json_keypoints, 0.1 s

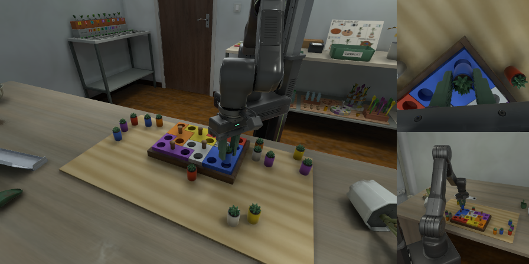R 425 353 92, 0 0 -100, 100 3 0, 28. Base. Camera 715 707 454, -40 -74 -54, -88 48 0
{"arm": {"points": [424.8, 352.2, 211.5, 401.0, 351.8, 91.5, 448.9, 353.4, 91.6]}, "base": [0.0, 0.0, 0.000]}

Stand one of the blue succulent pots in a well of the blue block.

{"arm": {"points": [424.7, 351.7, 205.8, 401.8, 351.3, 85.8, 448.1, 352.8, 85.9]}}
